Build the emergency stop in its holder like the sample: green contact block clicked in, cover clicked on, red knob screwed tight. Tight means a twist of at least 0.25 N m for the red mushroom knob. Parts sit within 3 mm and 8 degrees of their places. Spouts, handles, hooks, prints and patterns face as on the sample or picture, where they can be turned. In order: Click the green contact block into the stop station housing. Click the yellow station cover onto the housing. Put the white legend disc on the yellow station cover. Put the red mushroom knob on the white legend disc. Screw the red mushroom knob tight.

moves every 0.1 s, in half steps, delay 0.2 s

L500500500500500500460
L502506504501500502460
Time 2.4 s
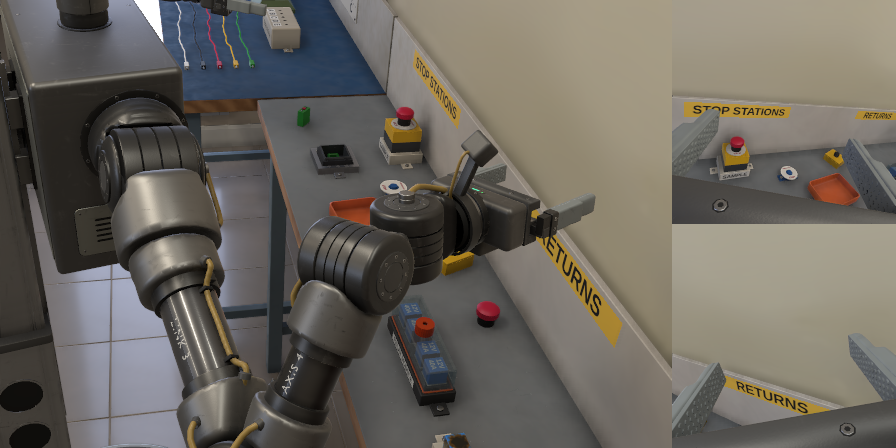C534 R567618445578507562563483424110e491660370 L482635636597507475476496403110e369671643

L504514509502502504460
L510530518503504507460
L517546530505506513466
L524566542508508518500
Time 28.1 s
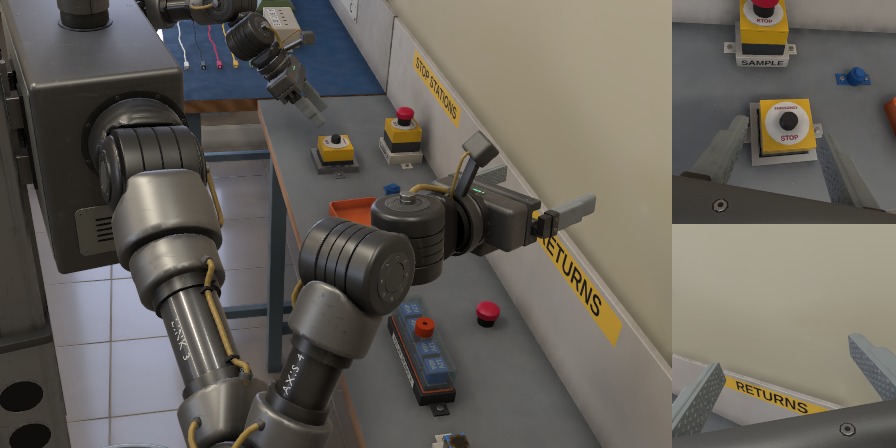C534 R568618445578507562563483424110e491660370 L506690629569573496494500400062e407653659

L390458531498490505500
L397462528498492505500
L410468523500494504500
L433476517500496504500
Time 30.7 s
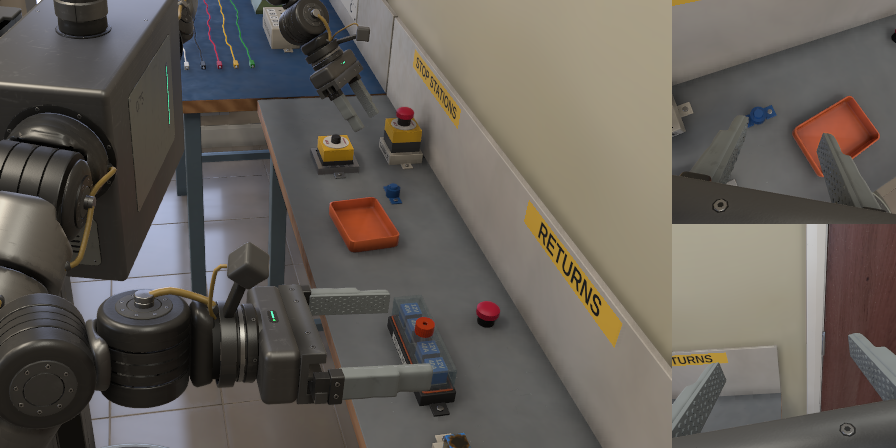C534 R523618380598507519520483403110e417661350 L529677595558576471458498409062e450617659

R502498504 B500500475
L499500503 B500500489
R503500503 L499500503
hold
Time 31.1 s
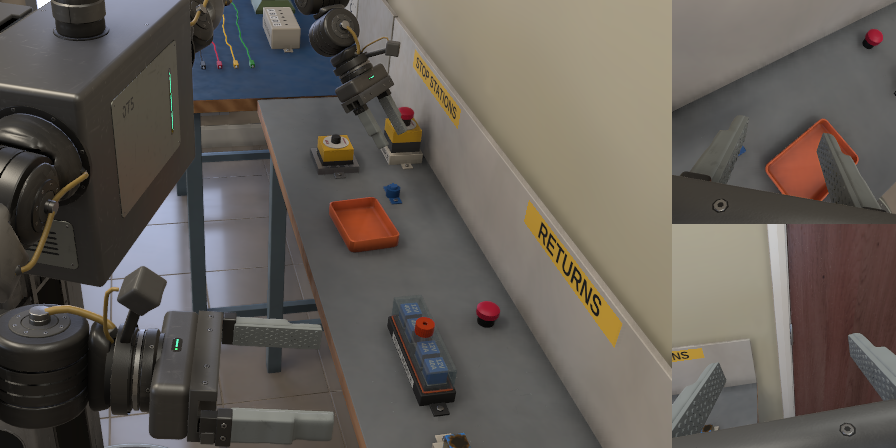C534 R505618366600507506507483402110e399661350 L540677579554576464446498416062e468616654

hold
R500500500
hold
hold
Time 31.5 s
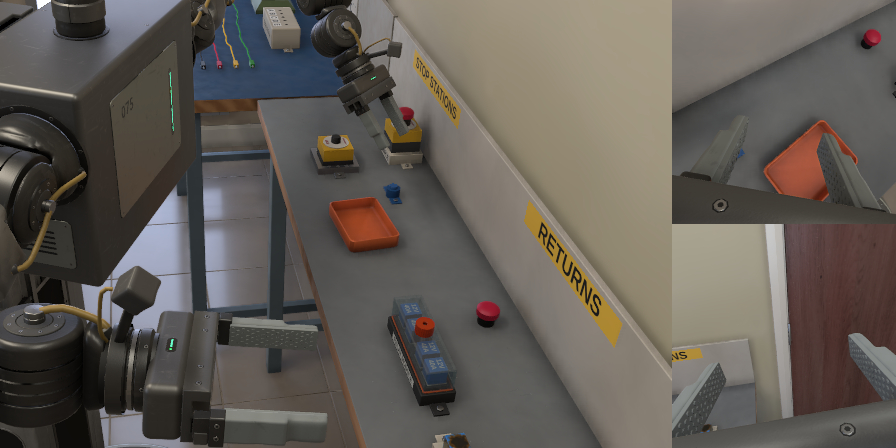C534 R504618366600507505506483402110e398660350 L541677578553576463445498417062e469616654

R500496500 L500496500
R500486500e500486500 L500486500e500486500
R500470500e500470500 L500470500e500470500
R500454500e500454500 L500454500e500456500
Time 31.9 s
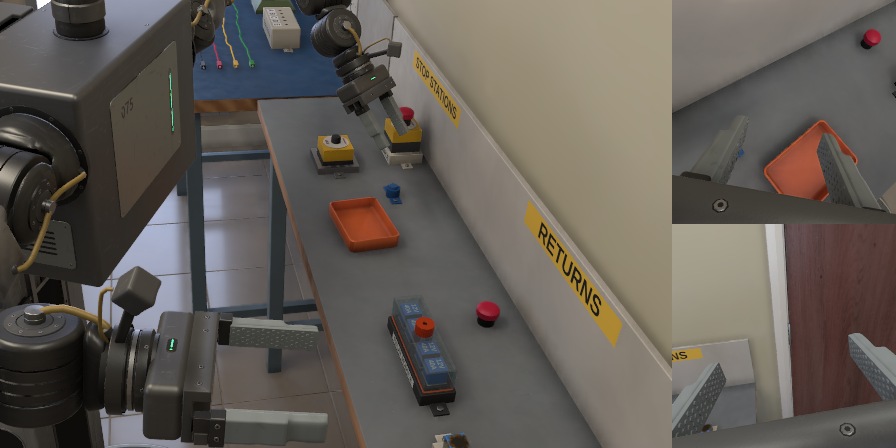C534 R504618366600507505506483402110e399660350 L540677578554576463445498416062e469616654

R498444501e500444496 L500444500e500452500
R498446501e501446497 L500446500e500454500
R500452500e500452500 L498452501e500454500
R502452499e500452500 L500450500e500452500
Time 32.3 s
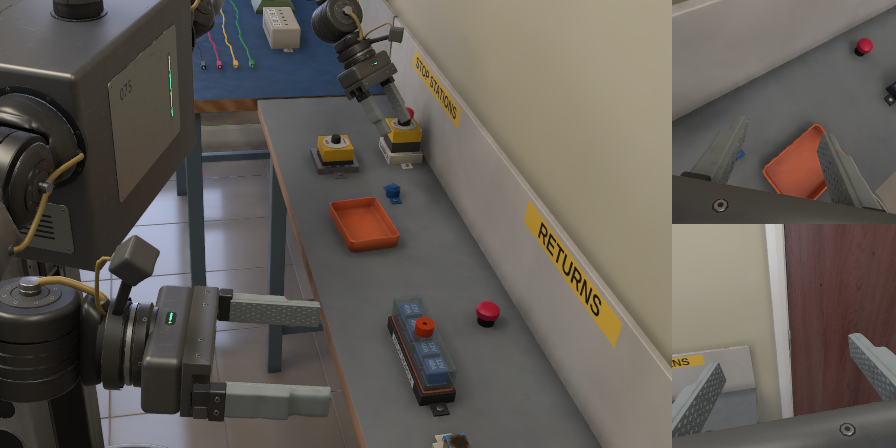C534 R504610366600507505506483402110e399652350 L541668578554576463445498417062e469609654

R500452500e500452500 L500452500e500452500
R500452500e500452500 L500454500e500452500
R500456500e499456503 L500456500e502452499
R500466500e499468507 L500466500e502454499
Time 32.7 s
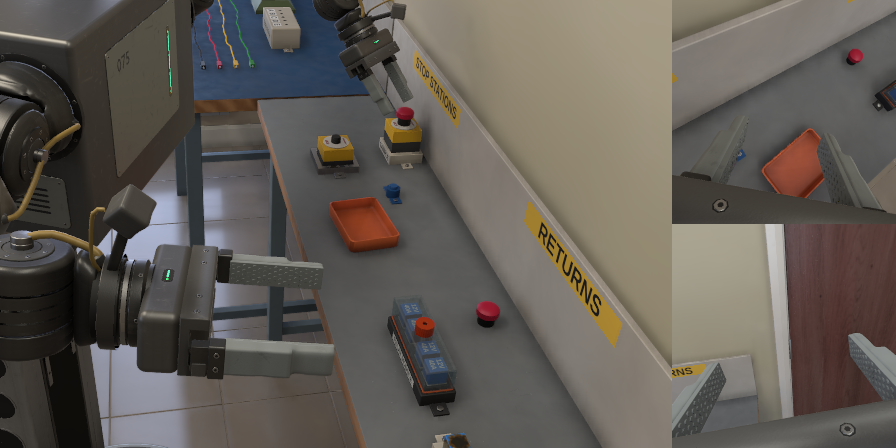C534 R504600366600507505506483402110e399642349 L540659578553576463445498417062e468599654

R500482500 L500482500e502474499
Le500492500
hold
R500498500
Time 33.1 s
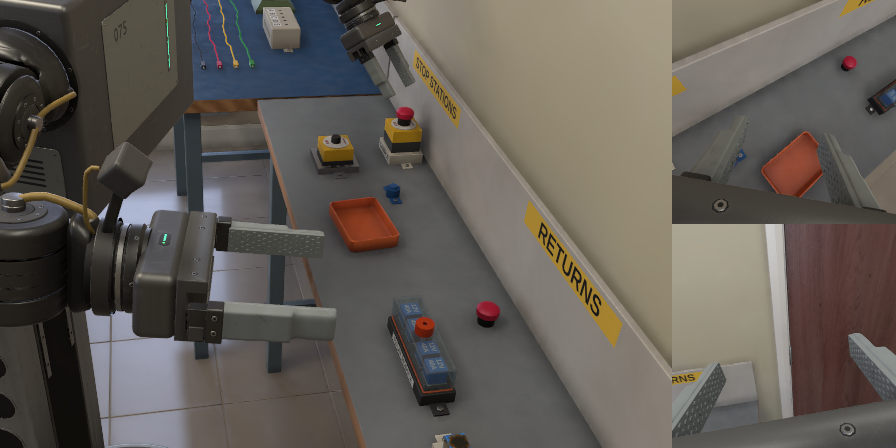C534 R504593366600507505506483402110e399635350 L540652578554576463445498416062e469591654

hold
hold
L494504507500498500500
L488512518501494502500
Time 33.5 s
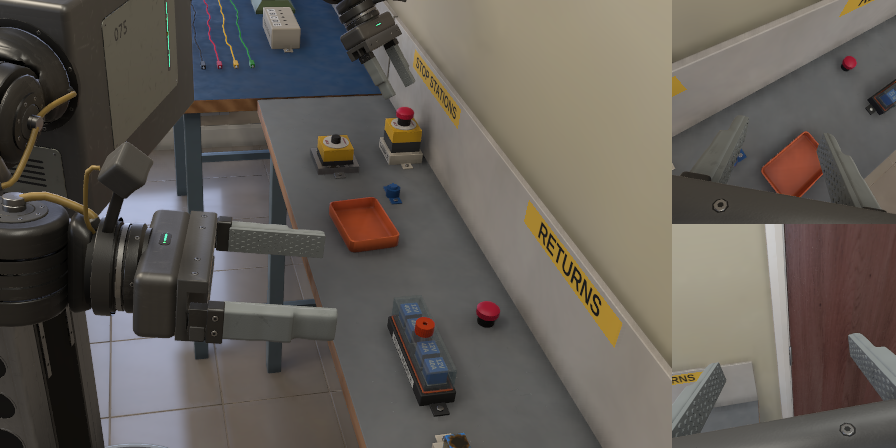C534 R504593366600507505506483402110e399635350 L540652578554576463445498417062e469591654

L475524534501490502500
L463536551502484504500
L448548568502480506500
L443556576500476506500
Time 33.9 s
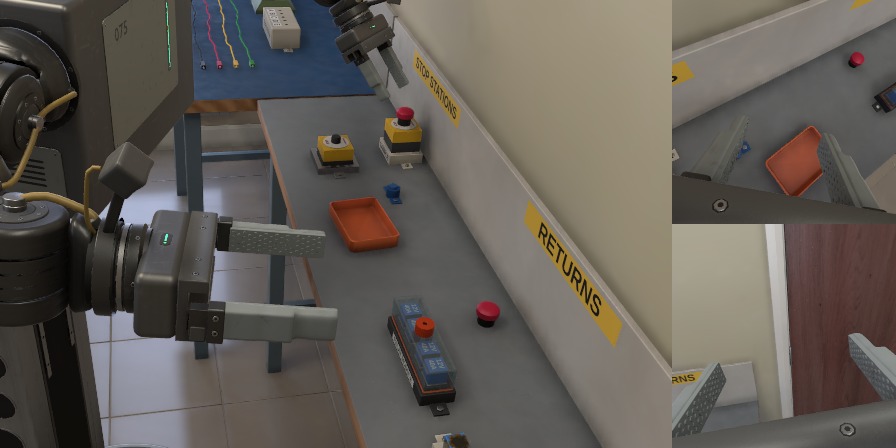C534 R504593366600507505506483402110e399635350 L538654581554577465448498415062e465587654

L442556579500476504500
L445554575502476504500
L454546565502480504500
L461538551502484504500
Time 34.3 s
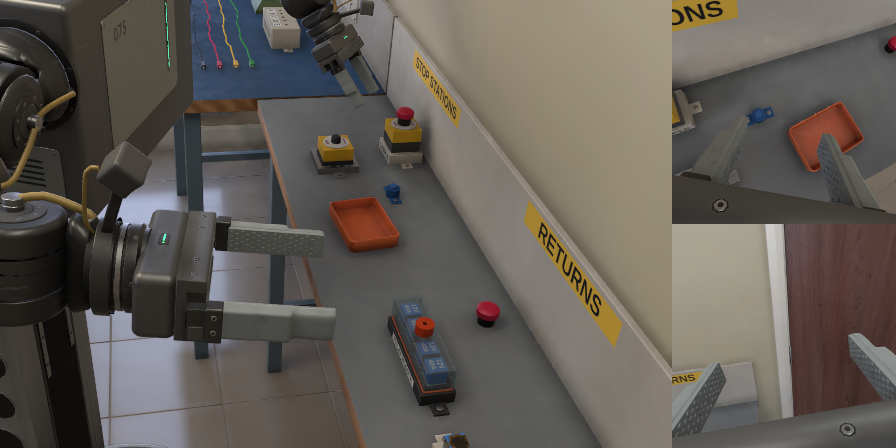C534 R504593366600507505506483402110e399635350 L528665595556579474462497408062e455576654

L474526535502490504500
L483516522501492502500
L493508509501496502500
hold
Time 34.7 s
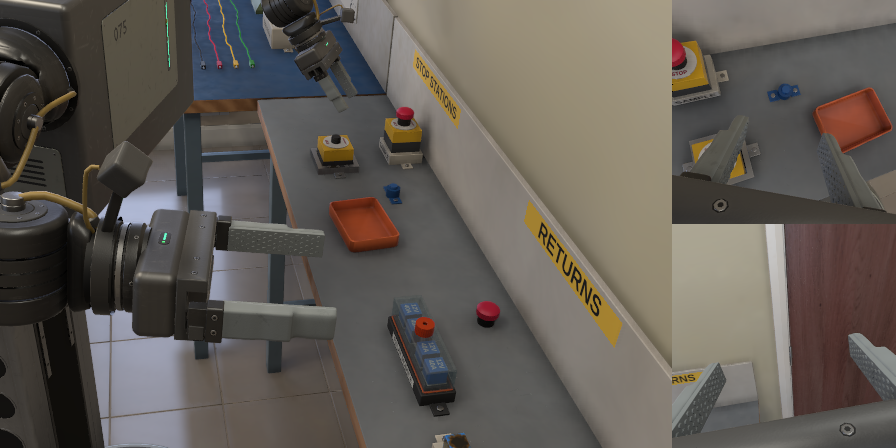C534 R504593366600507505506483402110e399635350 L519673606557580482473497404062e449573654

hold
hold
B500500499
B500500489
B500500472
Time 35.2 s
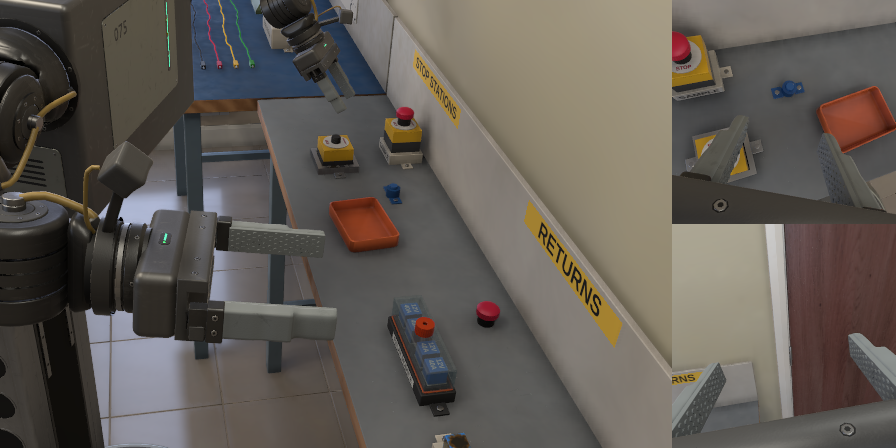C534 R504593366600507505506483402110e399635350 L519673607556581483474497403062e449573654

R497500499 L501498497 B500500453
L503498497 B500500443
R496502495 B500500443
B500500453
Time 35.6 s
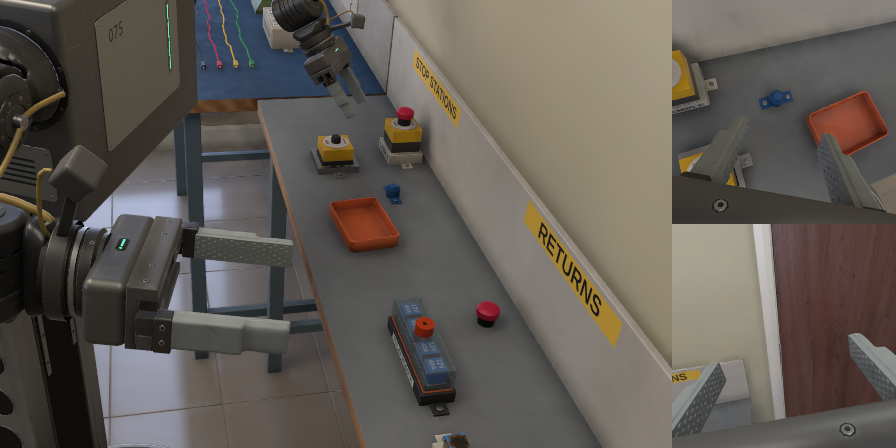C534 R494593360600507498499483401110e388635352 L526673599555581479467497406062e460573651

B500500470
R503498503 L499500503
R506498504 L498500505
hold
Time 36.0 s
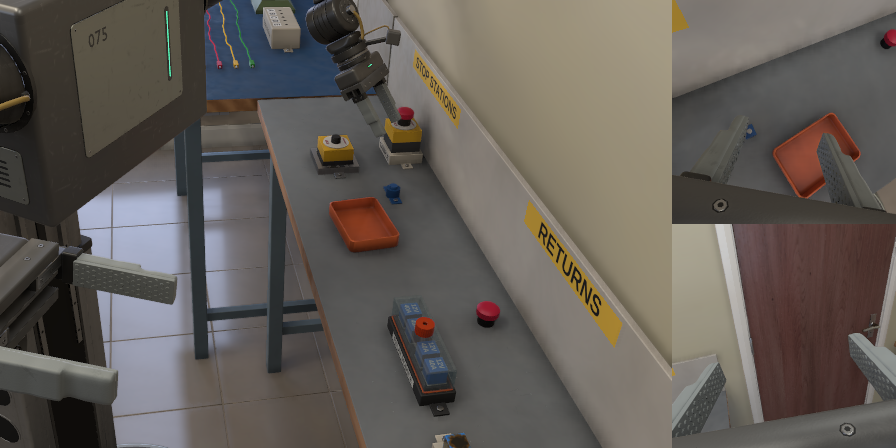C534 R474593350599507485486483402110e367636357 L538673583552581472455497411062e480573643

L500500500
hold
hold
hold
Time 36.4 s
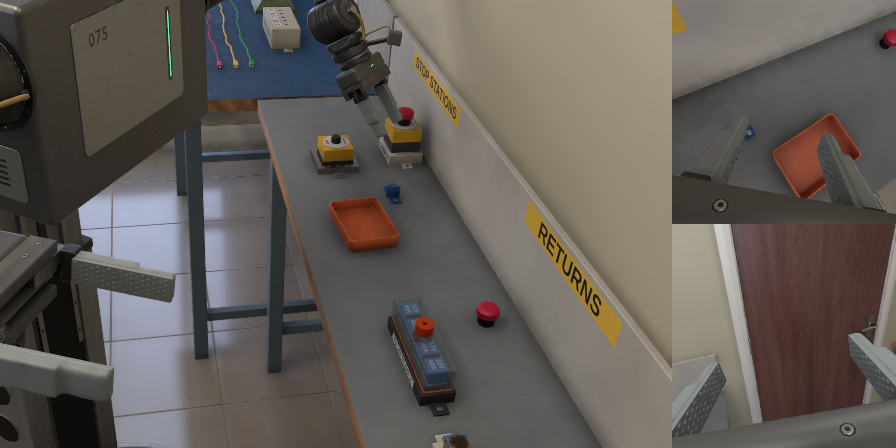C534 R474593350598507484485483403110e367635357 L538673583551581471455497411062e480573643

hold
L502502495502504499494
L506504489502508499500
L510506476506518500500
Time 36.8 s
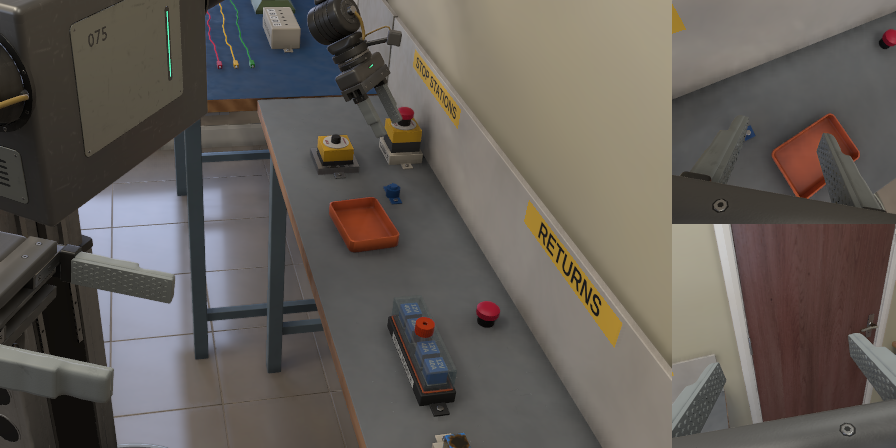C534 R474593350598507484485483403110e367635357 L538673583551581471454497411062e480573643

L516510465508526499500
L522514449513536499500
L526518439516546497500
L532520428520556496500
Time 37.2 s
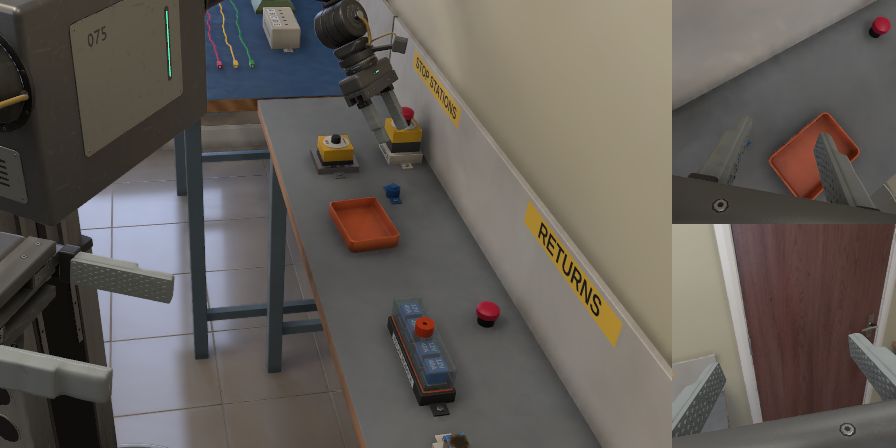C534 R474593350598507484485483403110e367635357 L540674579549582469445501416056e483576643

L535524418520562496500
L538526410523566497500
L540526409524568496500
L539526412524568496500
